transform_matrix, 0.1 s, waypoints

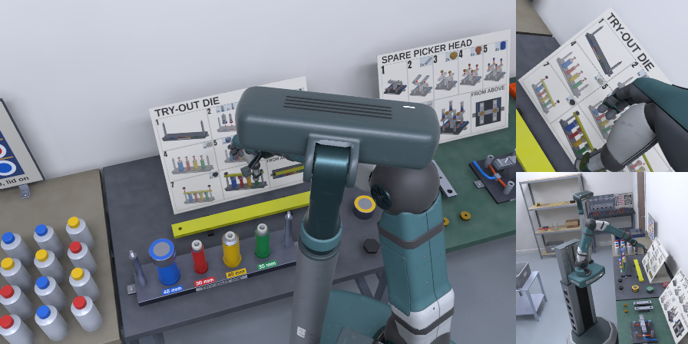R 321 495 187, 4 4 -100, 47 88 5, 68, tips 15 5 125, 22 88 125, 4 88 126. Base. Camera -392 78 1166, 56 30 -77, 46 -89 -1
matrix: -0.881 0.471 0.039 0.321 0.472 0.881 0.040 0.495 -0.016 0.054 -0.998 0.187; gripper: 0.068; thumb: 0.015 0.005 0.125; index: 0.022 0.088 0.125; middle: 0.004 0.088 0.126
base: 0.000 0.000 0.000

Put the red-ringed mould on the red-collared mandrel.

matrix: -0.804 0.593 0.039 0.389 0.594 0.804 0.032 0.449 -0.012 0.048 -0.999 0.187; gripper: 0.069; thumb: 0.015 0.005 0.124; middle: 0.004 0.089 0.126
